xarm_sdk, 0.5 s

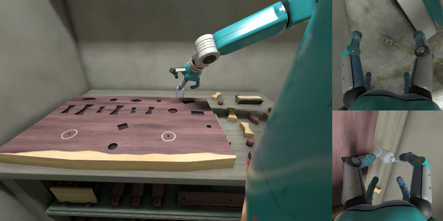R 441 -609 924, 58 -41 -71, 1 -86 51, 70, tips 0 -42 123, 41 0 123, 0 41 123, -41 0 123. L 44 375 463, 0 0 -100, 0 -100 0, 126, tips 0 73 123, 73 0 123, 0 -73 123, -73 0 123. Base. Head -52 30. Camera 131 -71 1126, 53 -68 -50, -79 -61 0
right.set_servo_cartesian([441.1, -609.2, 924.0, 144.2, -29.3, 20.4])
right.set_gripper_position(469)
right.move_thumb(0.0, -41.6, 123.0)
right.move_index(41.4, 0.0, 123.0)
right.move_middle(0.0, 41.5, 123.0)
right.move_ring(-41.4, 0.0, 123.0)
left.set_servo_cartesian([43.6, 374.9, 462.7, 179.9, 0.0, -0.2])
left.set_gripper_position(850)
left.move_thumb(0.0, 72.7, 123.1)
left.move_index(72.8, 0.0, 123.1)
left.move_middle(0.0, -72.8, 123.1)
left.move_ring(-72.8, 0.0, 123.1)
base.move(0.0, 0.0, 0.0)
head.move(-52.1, 30.2)

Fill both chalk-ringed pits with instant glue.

right.set_servo_cartesian([449.6, -618.1, 911.8, 144.0, -29.5, 20.2])
right.set_gripper_position(473)
right.move_thumb(0.0, -41.8, 123.0)
right.move_index(41.2, 0.0, 122.6)
right.move_middle(0.0, 41.3, 122.6)
right.move_ring(-41.3, 0.0, 122.6)
left.set_servo_cartesian([44.0, 375.0, 462.7, 179.9, 0.0, -0.1])
